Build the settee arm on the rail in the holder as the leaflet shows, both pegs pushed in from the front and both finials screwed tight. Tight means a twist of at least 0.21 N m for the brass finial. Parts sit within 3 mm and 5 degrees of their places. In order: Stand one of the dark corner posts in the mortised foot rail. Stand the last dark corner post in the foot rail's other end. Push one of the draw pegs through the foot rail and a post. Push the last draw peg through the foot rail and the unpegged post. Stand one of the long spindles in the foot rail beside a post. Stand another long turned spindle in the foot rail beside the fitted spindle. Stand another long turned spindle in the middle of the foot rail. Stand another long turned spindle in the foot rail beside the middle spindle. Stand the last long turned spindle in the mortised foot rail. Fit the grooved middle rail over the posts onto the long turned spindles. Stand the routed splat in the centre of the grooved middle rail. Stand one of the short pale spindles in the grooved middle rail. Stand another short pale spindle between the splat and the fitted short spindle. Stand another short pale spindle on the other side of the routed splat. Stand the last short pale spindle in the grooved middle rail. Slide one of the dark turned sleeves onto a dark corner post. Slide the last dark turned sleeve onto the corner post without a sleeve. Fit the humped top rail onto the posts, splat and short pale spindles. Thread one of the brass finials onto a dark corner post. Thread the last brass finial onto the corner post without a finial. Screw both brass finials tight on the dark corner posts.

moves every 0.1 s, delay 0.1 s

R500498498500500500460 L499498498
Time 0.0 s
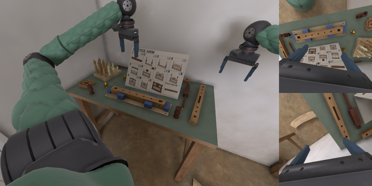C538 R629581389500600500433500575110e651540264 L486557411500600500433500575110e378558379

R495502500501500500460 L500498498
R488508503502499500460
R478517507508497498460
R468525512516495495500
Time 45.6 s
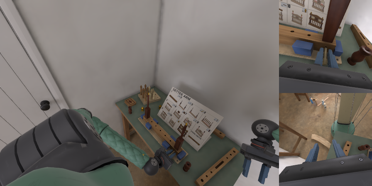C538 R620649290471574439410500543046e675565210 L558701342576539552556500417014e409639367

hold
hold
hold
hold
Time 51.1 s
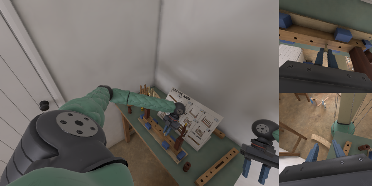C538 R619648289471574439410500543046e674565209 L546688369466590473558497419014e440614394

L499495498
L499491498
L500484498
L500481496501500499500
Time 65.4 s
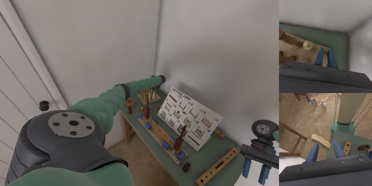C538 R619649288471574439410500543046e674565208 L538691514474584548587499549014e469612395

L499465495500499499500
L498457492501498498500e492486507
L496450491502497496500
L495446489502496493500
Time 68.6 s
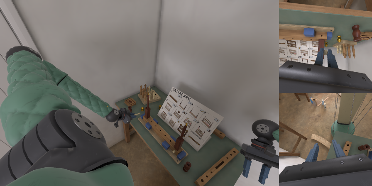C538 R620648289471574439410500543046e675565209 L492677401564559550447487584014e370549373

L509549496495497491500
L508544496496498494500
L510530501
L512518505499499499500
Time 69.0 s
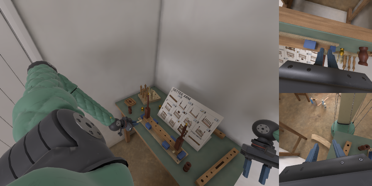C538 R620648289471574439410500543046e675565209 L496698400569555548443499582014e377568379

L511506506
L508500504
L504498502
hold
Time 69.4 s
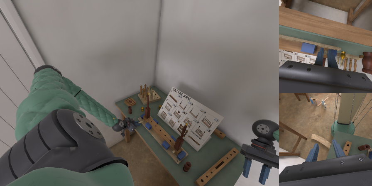C538 R620648289471574439410500543046e675565209 L500701402569554548443500582014e380574380

hold
hold
L503497501
L507496503
L508497504
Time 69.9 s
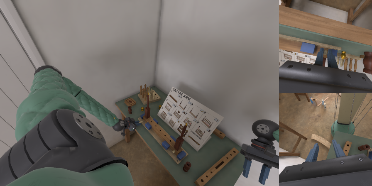C538 R620648289471574439410500543046e675565209 L501700403569554548443500582014e381575380

L506498503
L503498502
L502498501
hold
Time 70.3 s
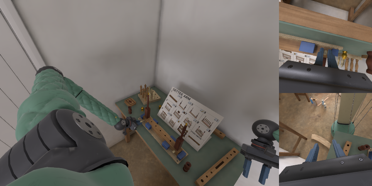C538 R620648289471574439410500543046e675565209 L503700405569555548443500582014e381576381

hold
hold
L505498502
L510498506
L513498508
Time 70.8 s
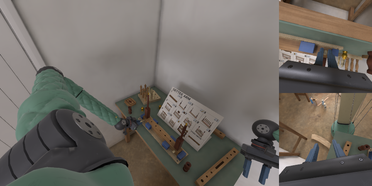C538 R620648289471574439410500543046e675565209 L504700405569554548443500582014e382576381

L514498509
L513498508
L511498506
L506498503
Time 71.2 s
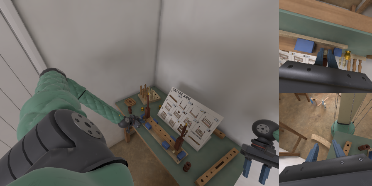C538 R620648289471574439410500543046e675565209 L510700409569554548443500582014e384579382

hold
hold
L500498499500500500512
hold
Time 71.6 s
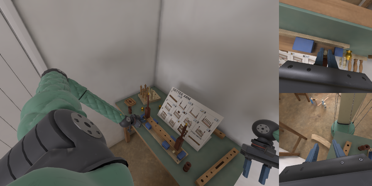C538 R620648289471574439410500543046e675565209 L511700410569555548443500582020e385580382

hold
hold
L499499498
L494500495
L490500492
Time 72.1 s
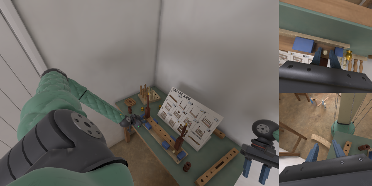C538 R620648289471574439410500543046e675565209 L511700410569555548443500582026e384580382

L489500491
L490500492
L493500495
hold
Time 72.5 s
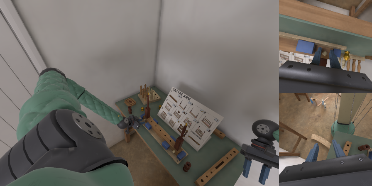C538 R620648289471574439410500543046e675565209 L507701407569555548443500582026e383578381

hold
L500498499501500500474
L500498499
hold
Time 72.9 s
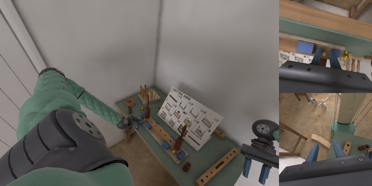C538 R620648289471574439410500543046e675565209 L506701407569554548443499582007e383578381

hold
L501498499
L503498501
L505498503
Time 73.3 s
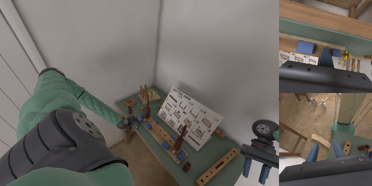C538 R620648289471574439410500543046e675565209 L507701408569554548443499582000e383579381

L507499504
L506499504
L504498502
hold
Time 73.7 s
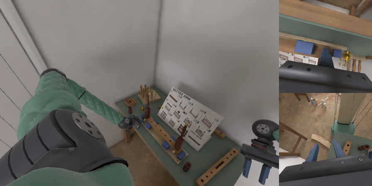C538 R620648289471574439410500543046e675565209 L509701409569555548443500582000e384580382

L503497501500500499500
L503498501
hold
hold
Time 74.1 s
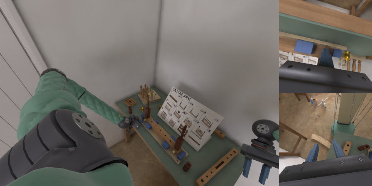C538 R620648289471574439410500543046e676565209 L509701409569555548443500582000e384580382

L500496499
L496495497
L489494492
L484492491
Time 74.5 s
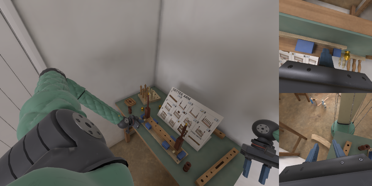C538 R620649289471574439410500543046e675565209 L508701408569554548443500582000e383579381

L488484506498497501500
L496477524495493503500
L503474537492489505500
L507475540491487506538
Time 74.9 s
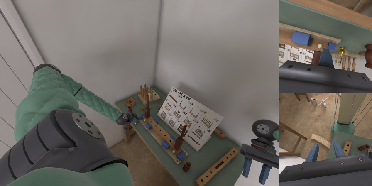C538 R620648289471574439410500543046e676565209 L504694414564558550437502578000e381573381

L508476541491486505500
L508475542491485505500
L507474542491483506500
L507473542491483506500
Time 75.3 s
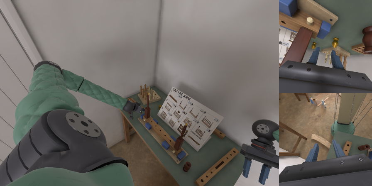C538 R620648289471574439410500543046e675565209 L507684432548570553422506562038e381569382

L507473543491482506500e520507513
L507473543492482506500
L508473543493481506500
L507473543494481507500
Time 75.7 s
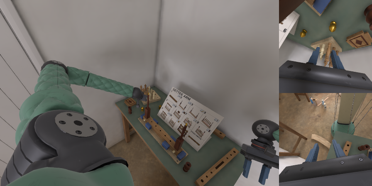C538 R620649289471574439410500543046e675565209 L511674451528580554408505540038e387570386

L507474540495484506500
L507476537497487504500
L504488525499492502500
L502501510500497501500
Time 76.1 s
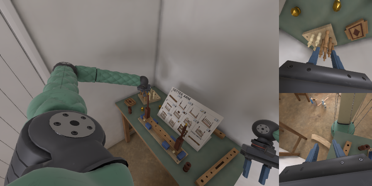C538 R620649288471574439410500543046e675565208 L513665467511585552402501519038e396574390

L500505502
hold
hold
hold
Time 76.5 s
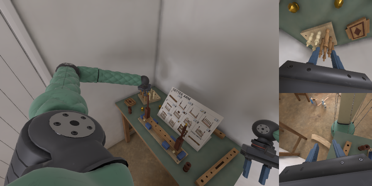C538 R620648288471574439410500543046e675565208 L514666469509585552402500518038e399576391

hold
L501505503
L502511507
L502517510
L501519512501499500500e519513507
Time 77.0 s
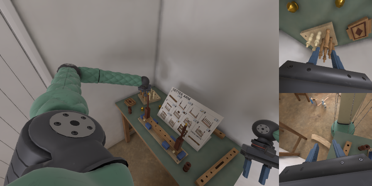C538 R620649288471574439410500543046e675565208 L514669471509585552402500518038e400578392

L502515509
L502508506501500500462
L500503503
hold
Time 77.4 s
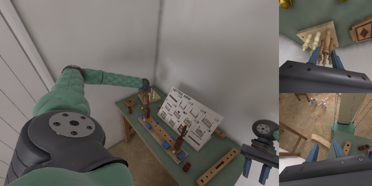C538 R620648288471574439410500543046e675565208 L515676475509584553401500517025e404581393

hold
L500497498
L500493498
L500487499
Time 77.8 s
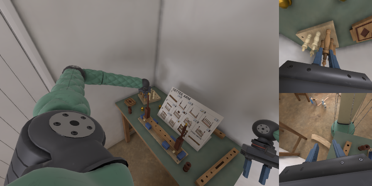C538 R620648288471574439410500543046e675565208 L515677475509584553401500517020e405581394

L500479498
L500472497
L501464493499501500500
L504456488498504501500
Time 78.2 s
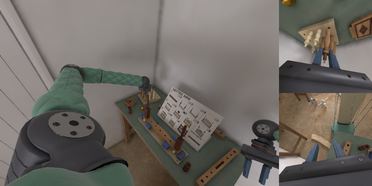C538 R620648288471574439410500543046e675565208 L515668475509584553402500517020e401577393

L506450482497509503500
L509448475495515504500
L513456465494522505500
L515467457493526506500
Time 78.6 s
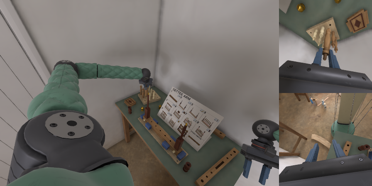C538 R620648288471574439410500543046e675565208 L518650468513587548405497530020e397572391

L518481449493527505500e501495501
L520491446494526504500e503498502
L521497442494526503500e506502503
L521499442495525502500e508503504
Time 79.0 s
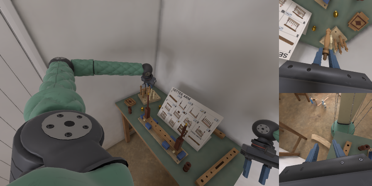C538 R620648288471574439410500543046e675565208 L526641446522592532425495566020e394567390

L521500442495525501500
L521500441496526500500
L520499441496526499500
L520499441497525499500
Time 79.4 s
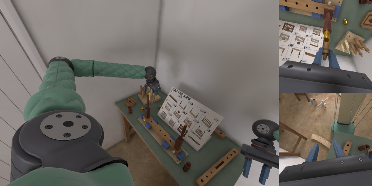C538 R620648288471574439410500543046e675565208 L533641425529594519450498587020e394567390

L520500442497525498500
L521500442497525497500
L521499442498525496500
L521498442498525495500
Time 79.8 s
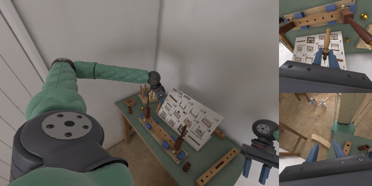C538 R620648288471574439410500543046e675565209 L541641401536593503485503599020e397570392

L520498441499525494500e518510508
L519500444499524493500e518510508
L518510446499525492500
L517521451499524491500
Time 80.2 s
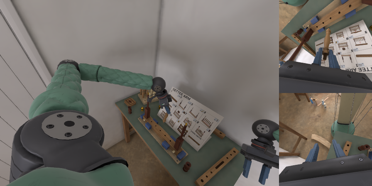C538 R620648289471574439410500543046e675565209 L550642377541590488521504598020e402573394

L513532461500519492500
L510538470500513494500
L505535481500507497500
L502526489
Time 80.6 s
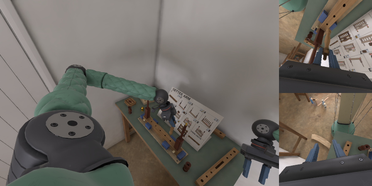C538 R620648289471574439410500543046e675565209 L556654361546585475548500588020e408582396

L501516495
L500510498
L499504499
L500501499
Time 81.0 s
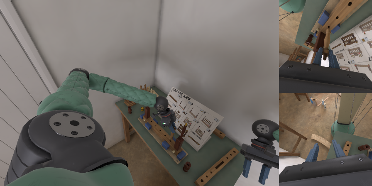C538 R620648289471574439410500543046e675565209 L556663358546585474550500587020e410586395

L500499499
hold
hold
L500502498
L500507498500500499500
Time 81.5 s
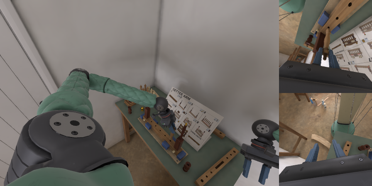C538 R620648289471574439410500543046e675565209 L556664359546585474550500587020e411586395

L500510498
L499511498
L499511498
L500511499501500500500e508505502
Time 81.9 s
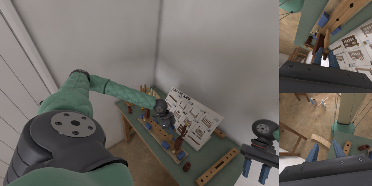C538 R620648289471574439410500543046e675565209 L556669358547584473550500587020e411588395

L500506499
L500501499
hold
hold
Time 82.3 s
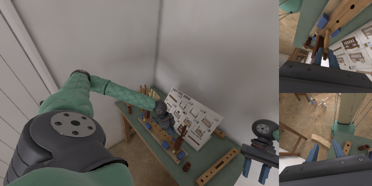C538 R620648289471574439410500543046e675565209 L556671358547584474550499587020e411588395

L500501499500500501510
hold
hold
L500501498501500500500
